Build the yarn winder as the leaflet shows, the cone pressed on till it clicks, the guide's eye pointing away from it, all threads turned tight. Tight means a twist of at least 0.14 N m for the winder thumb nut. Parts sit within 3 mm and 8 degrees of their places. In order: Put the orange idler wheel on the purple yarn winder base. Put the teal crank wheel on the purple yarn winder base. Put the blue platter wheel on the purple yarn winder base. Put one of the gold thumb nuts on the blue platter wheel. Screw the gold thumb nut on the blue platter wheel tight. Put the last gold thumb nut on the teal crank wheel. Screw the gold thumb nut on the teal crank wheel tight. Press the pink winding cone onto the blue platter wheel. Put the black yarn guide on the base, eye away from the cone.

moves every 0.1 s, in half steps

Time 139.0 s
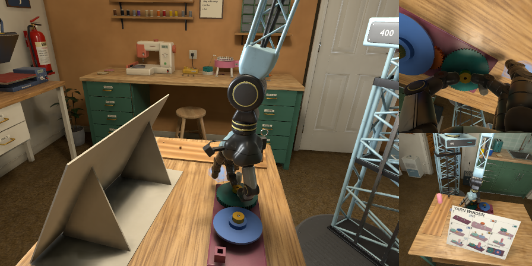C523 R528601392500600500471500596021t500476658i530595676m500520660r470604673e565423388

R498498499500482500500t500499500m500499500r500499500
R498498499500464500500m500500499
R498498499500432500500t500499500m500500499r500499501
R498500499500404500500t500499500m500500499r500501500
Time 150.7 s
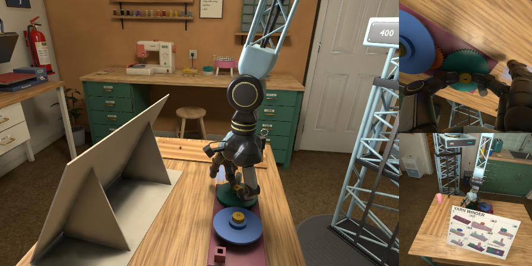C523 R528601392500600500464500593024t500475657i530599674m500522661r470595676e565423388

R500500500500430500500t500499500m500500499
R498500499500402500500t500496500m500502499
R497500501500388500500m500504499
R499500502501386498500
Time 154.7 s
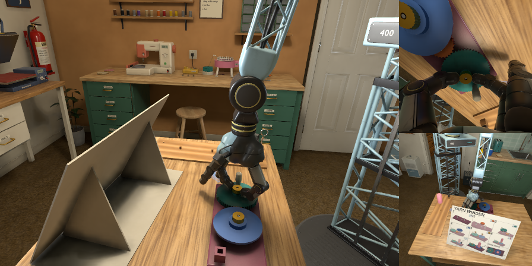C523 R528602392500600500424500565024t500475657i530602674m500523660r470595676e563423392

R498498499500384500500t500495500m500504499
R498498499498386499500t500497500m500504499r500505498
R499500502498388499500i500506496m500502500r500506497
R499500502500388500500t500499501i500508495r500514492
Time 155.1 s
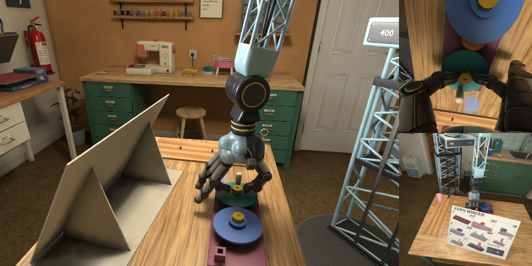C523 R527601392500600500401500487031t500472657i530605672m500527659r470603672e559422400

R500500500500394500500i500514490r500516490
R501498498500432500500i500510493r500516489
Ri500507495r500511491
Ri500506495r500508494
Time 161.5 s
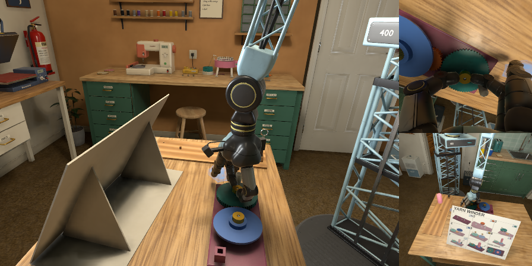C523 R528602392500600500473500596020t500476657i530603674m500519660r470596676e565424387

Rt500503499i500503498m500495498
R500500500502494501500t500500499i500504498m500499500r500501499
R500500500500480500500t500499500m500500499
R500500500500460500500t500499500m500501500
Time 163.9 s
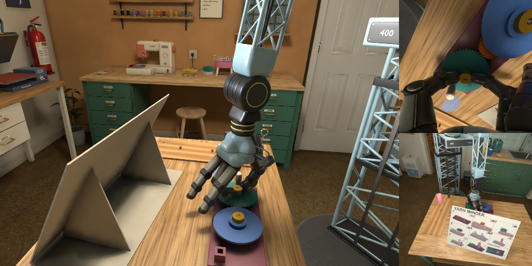C523 R527601392500600500412500452022t500475657i530621660m500520660r470622658e558422404

R501500503500534500500i500492506m500491495r500492506
R501500503500566500500t500506498i500492506m500489496r500492506
R501498503500596500500i500492506r500492506
R501498503500612500500i500492505m500490496r500492505
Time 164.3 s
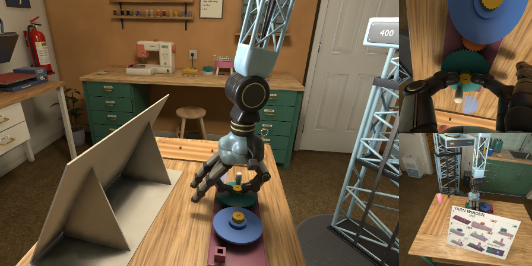C523 R527602392500600500400500504020t500476657i530612667m500520660r470612666e559422401

R501500503500616500500i500492505r500492505
R502500501500616500500i500492505r500492505
R502500501502614501500i500492505r500494504
R502500501502614501500i500492504r500494504
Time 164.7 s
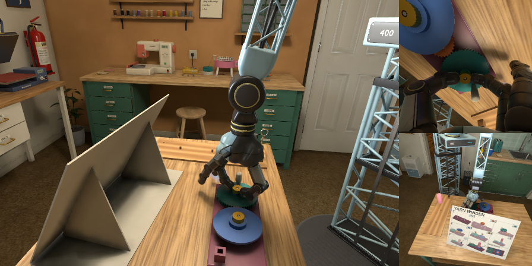C523 R528602392500600500436500577020t500476657i530602673m500520660r470604671e563423393

R502500501499606502500i500493504r500493504
R502500501499568502500i500494503r500493504
Rr500494503
hold
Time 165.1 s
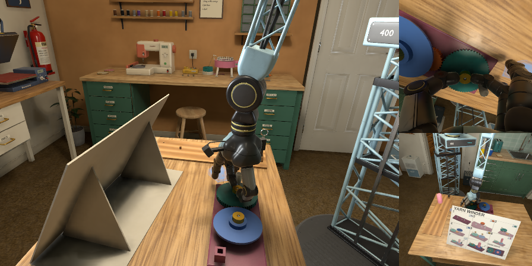C523 R528602392500600500473500596020t500476657i530595676m500520660r470596676e565424387

hold
Rt500503499m500495498
R502500501500494500500t500501500i500501500m500499500r500501499
R502500501500480500500t500499500m500501500
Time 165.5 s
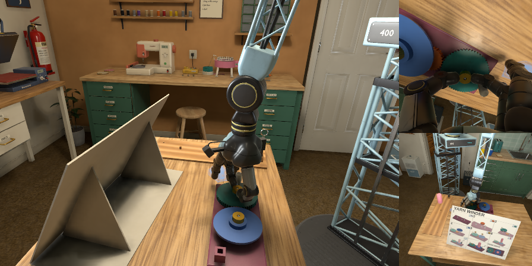C523 R528602392500600500470500596021t500476658i530596676m500521660r470595676e565424387

R502500501500460500500
R499500502500428500500t500499500m500501500r500501500
R497500501500400500500t500499500i500499500
R496500499500386500500t500495500m500504500
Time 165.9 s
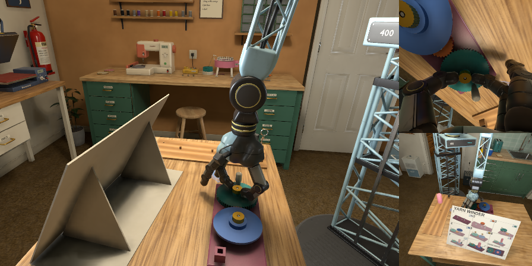C523 R528602393499600500431499572024t500474658i530596676m500522660r470597675e563423392

R498498499501384498500t500494500
R501498498499386497500t500496500i500502499r500502499
R500500500498386499500t500499500i500516491m500502500r500514492
R499500502498386499500t500501500i500517491r500517490
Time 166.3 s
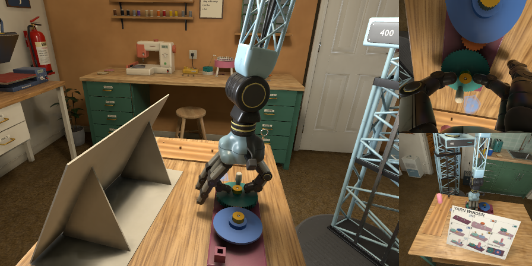C523 R527602392500600500401499485032t500470657i530604672m500526660r470604671e559422400

R500500500500394500500i500516490r500516490
R501500498500434500500i500514490r500514490
Ri500511491r500511491
Ri500509493r500508494
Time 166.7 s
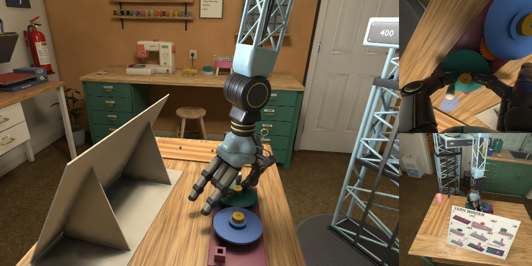C523 R527602392500600500415500448032t500471657i530621660m500526660r470621660e558422405

R500500500500502500500
Rt500502501m500498500r500502498
Rt500505501i500502498m500495500
Rt500508501m500495500
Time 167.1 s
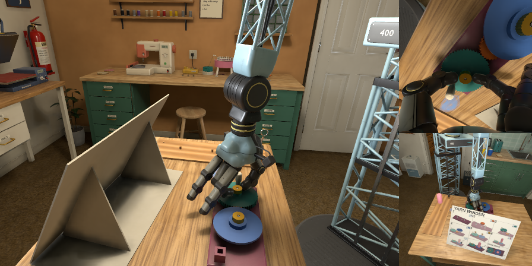C523 R527602392500600500415499448026t500474658i530624657m500523660r470624657e558422405

Rt500504500m500495500
R502500501500502500500t500500499m500498500
R500500500500506500500t500500498i500498501m500496497r500499502
R500500500500510500500t500502498i500493506m500492496r500495504
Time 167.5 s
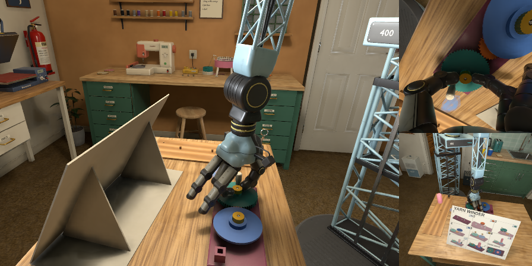C523 R527602392500600500413499450023t500475658i530623658m500521660r470624657e558422404

R500500500500518500500t500505497i500493506m500489494r500493506
R502498501500532500500i500492506m500490496r500492506
R501498503500564500500t500506498i500492506m500489496r500492506
R501498503500596500500i500492506r500492506
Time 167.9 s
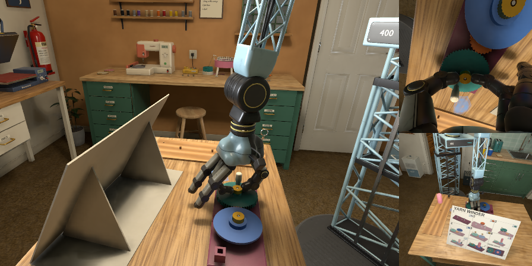C523 R527602393500600500401500483021t500476657i530614666m500520660r470615665e558422402

R502498501500612500500i500492505r500492505
R502498501500616500500i500492505r500492505
R502500501500614500500i500492505r500492505
R502500501502614501500i500492505r500492505
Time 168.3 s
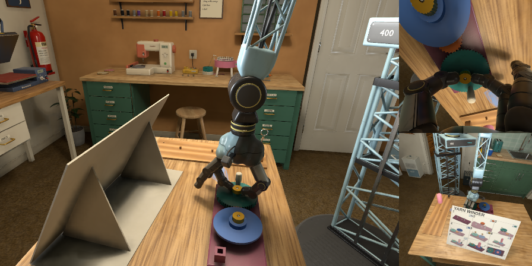C523 R528602393500600500422500562020t500476658i530604672m500520660r470605671e561423395

R502498501502614501500i500492504r500492504
R502498501502606501500i500495502m500490495r500492504
R502500501499566502500i500497501r500493503
R500500500499524502500t500506497i500497501r500496502
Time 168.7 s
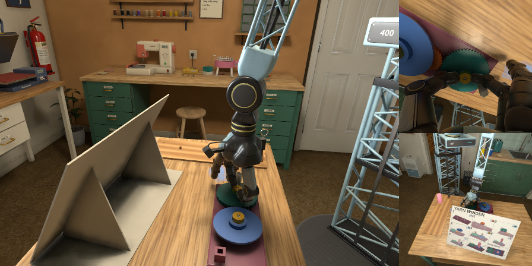C523 R528602392500600500472500596020t500476658i530597675m500520660r470596676e565424387

hold
hold
Rt500504498m500492496
R502498501500494500500t500501500i500501500m500497499
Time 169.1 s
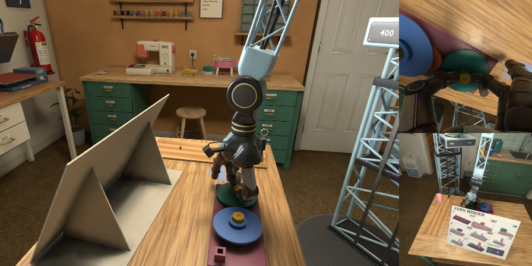C523 R528602392500600500472500596021t500476658i530595676m500520660r470595676e565424387

R500498500500482500500t500499500m500500501
R500500500500464500500m500501500
R500500500500432500500t500499500
R498500499500402500500t500499500m500501499
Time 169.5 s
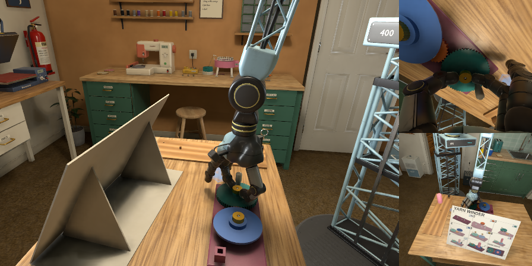C523 R528602392499600500439499579024t500475658i530596676m500522661r470595676e564423390

R498500499500388500500t500496500m500503500
R498500499501386498500t500494500i500509495m500506499r500510495
R500498500499386497500t500497500i500517490r500519489
R499498502498386499500i500519489m500502500r500520488
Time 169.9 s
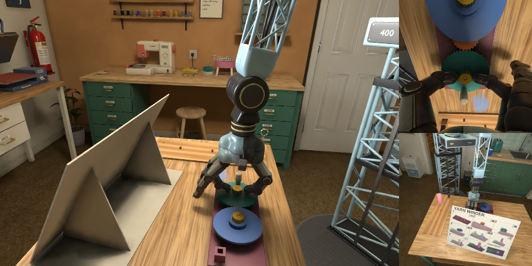C523 R528602392500600500400500507033t500471658i530608669m500527660r470608669e560422398

R499500502498386499500i500517488r500518488
R501500498500394500500t500501500i500511491r500511492
R501500498500434500500i500505496r500508494
R502500501500476500500
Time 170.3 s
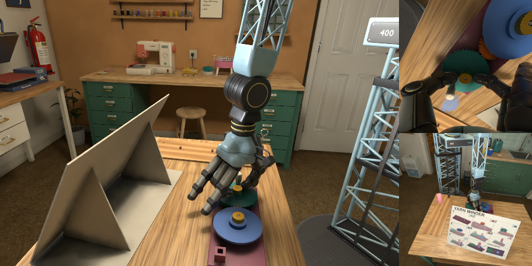C523 R527602392499600500415499448032t500471658i530619662m500527660r470623658e558422404

Rr500503498
R500500500i500505496
Rt500501500i500504496m500498500
R499500502t500505500m500495500r500501499
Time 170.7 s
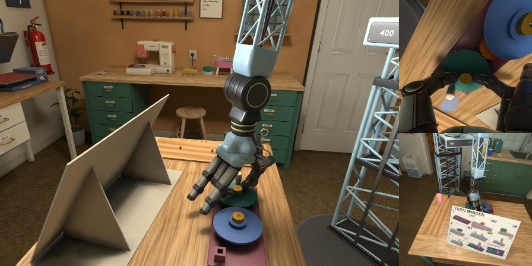C523 R527602392500600500414499448030t500472658i530623658m500526660r470623659e558422405

Rt500508500m500495500
R500500500500502500500t500509500m500495500
R500500500t500503500m500498500
R500500500500504500500t500498499i500499501m500497498
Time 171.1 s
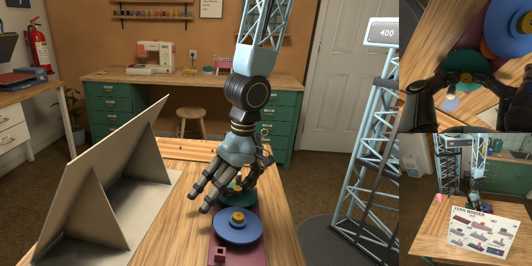C523 R527602393500600500414499449022t500477658i530625657m500522661r470623659e557422405

R500500500500508500500t500500498i500495505m500493496r500499501
R500500500500518500500t500503497i500493506m500489495r500494505
R500500500500534500500t500504497i500493506r500491507
R502500501500566500500t500506498i500492506m500489496r500491507
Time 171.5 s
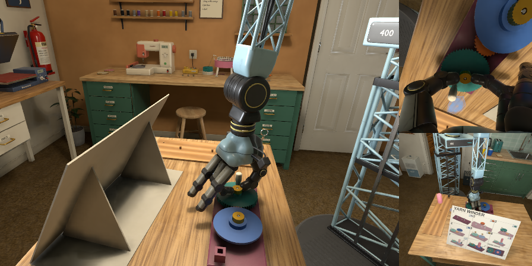C523 R527602393500600500406500467020t500476657i530618663m500520659r470616664e558422404

R502500501500596500500t500506498i500492506r500492506
R502500501500612500500i500492506r500492505
R500500500500614500500i500492505r500493505
R500500500500614500500i500492505r500494504
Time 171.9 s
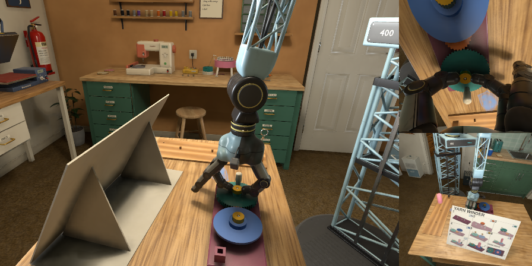C523 R528602393500600500411500545020t500477657i530607670m500520660r470608670e560423397

R500500500502614501500
R500500500502614501500i500494503r500499500
R500500500502606501500
R500500500500566500500i500496502r500499500
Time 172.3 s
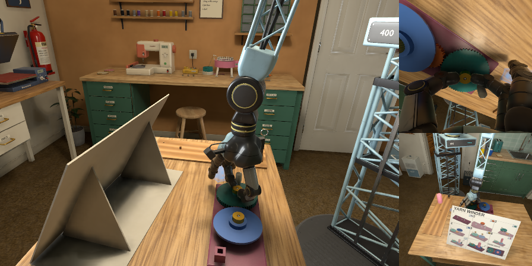C523 R528602392500600500469500595020t500477657i530601674m500520660r470605672e565424388

R498500499500524500500i500496502r500496502
Ri500496502r500495503
Rr500495503
Rt500504498m500492497r500497501
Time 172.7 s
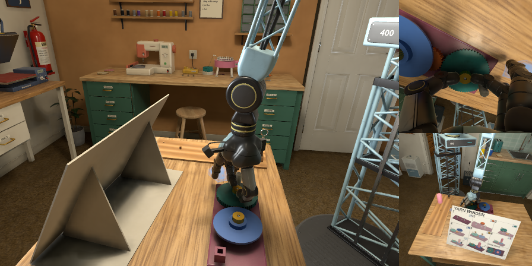C523 R528602392500600500473500596020t500477657i530597676m500520660r470599675e565424386

Rt500501499i500501500m500497499r500501499
R500500500500494500500t500499500i500502499m500501500r500503498
R500500500500480500500
R500500500500460500500t500499500r500502499
R497500501500428500500t500499500m500501500
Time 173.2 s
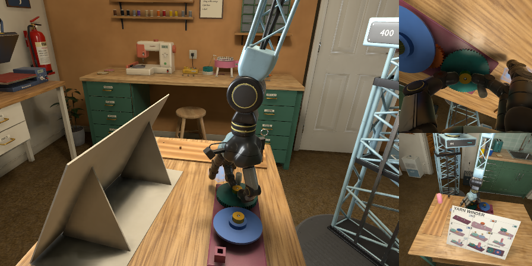C523 R528602392500600500460500591023t500475658i530599675m500521660r470602673e565424388

R499500502500400500500t500497500m500503500
R499500502498388499500t500495500i500508495m500506499r500508496
R500500500498386499500t500495500i500516490m500504499r500515491
R498498499500386500500t500498500i500516490m500502500r500514490
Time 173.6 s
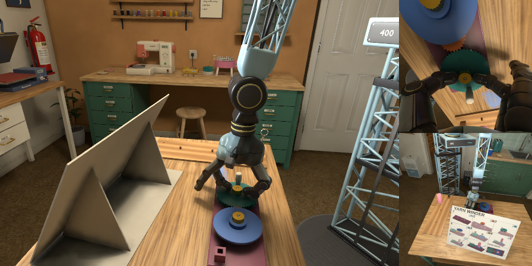C523 R527602393499600500407500537032t500471657i530606671m500526660r470611668e561423397

R501498498500386500500i500515490r500507494
R502498501501388498500i500511491r500505496
R502500501501396498500i500507494r500506495
R499500502500434500500i500503497r500506495
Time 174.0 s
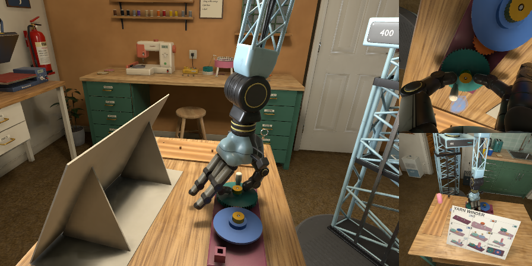C523 R527602393500600500409500458033t500470657i530620661m500526660r470616665e558422403

R500500500498474499500i500503497r500505496
Rt500501500r500505496
Rr500505496
Rt500502500i500506495m500498500r500506495
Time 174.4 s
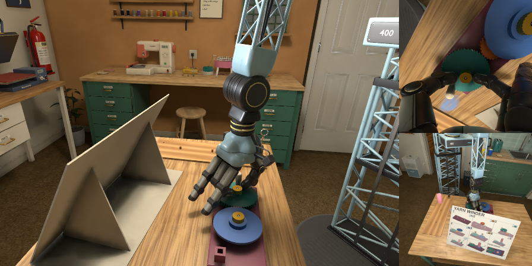C523 R527602393500600499415500447032t500471657i530618662m500526660r470620661e557422405

Rt500505500m500495500
R500500500500502500500t500508500m500492500
Rt500509500m500495500
R500500500500502500500t500503501m500501500r500502498
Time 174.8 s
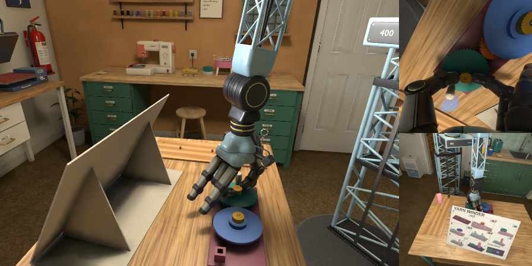C523 R527602393500600499414500448022t500477658i530624658m500522661r470623659e557422405

R500500500500506500500t500498499m500496498r500501499
R498500499500510500500t500500498i500496503m500491496r500497502
R499502497500518500500t500503497i500492507m500488494r500494505
R500500500500534500500i500490508m500490495r500492506
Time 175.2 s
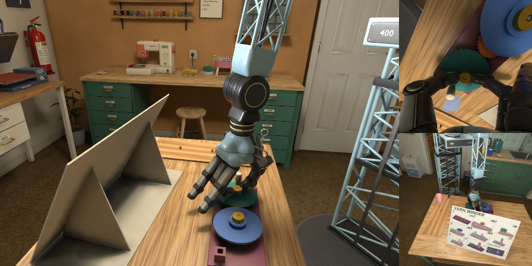C523 R527602393500600499411500455021t500475657i530619662m500520659r470617664e557422405

R502500501502566501500t500507498i500492506m500490496r500494505
R502500501502596501500i500494504r500496503
R503498499500612500500i500494504r500498501
R501498498500614500500i500494504r500498501
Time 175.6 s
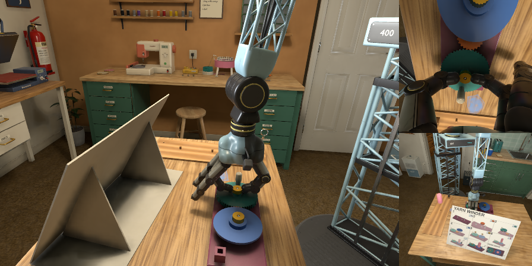C523 R527602393500600500401500515020t500476657i530610669m500520660r470610669e560422399

R501500498500614500500i500494504
R501500498502614501500r500496502
R501500498502614501500r500495503
R499500497501606503500r500494503
